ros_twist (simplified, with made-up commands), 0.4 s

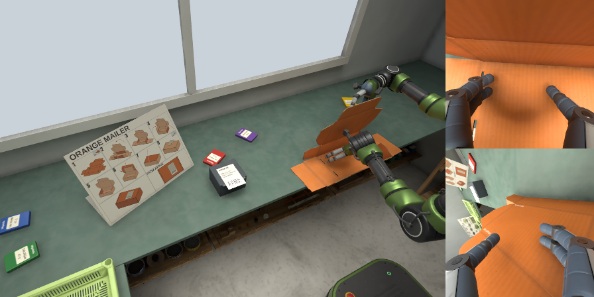R 627 -37 1005, -23 69 -68, -6 -71 -70, 65, tips 0 -42 145, 12 40 146, -12 40 147. L 570 44 821, 51 4 -86, 0 -100 -5, 87, tips 0 53 145, 12 -50 147, -12 -52 145. Base. Camera 7 896 1685, 66 -31 -68, -43 -90 0

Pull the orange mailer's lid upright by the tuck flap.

right_twist: {linear: {x: 0.077, y: -0.020, z: 0.073}, angular: {x: 0.20, y: -0.02, z: -0.03}}
right_gripper: {position: 0.067}
right_thumb: {thumb_x: 0.000, thumb_y: 0.000, thumb_z: 0.000}
right_index: {index_x: 0.000, index_y: 0.000, index_z: 0.000}
right_middle: {middle_x: 0.000, middle_y: 0.003, middle_z: 0.002}
left_twist: {linear: {x: 0.000, y: 0.000, z: 0.000}, angular: {x: 0.00, y: 0.00, z: 0.00}}
left_gripper: {position: 0.084}
left_thumb: {thumb_x: 0.000, thumb_y: 0.000, thumb_z: 0.000}
left_index: {index_x: 0.000, index_y: 0.000, index_z: 0.000}
left_middle: {middle_x: 0.000, middle_y: 0.000, middle_z: 0.000}
cmd_vel: {linear: {x: 0.000, y: 0.000}, angular: {z: 0.000}}
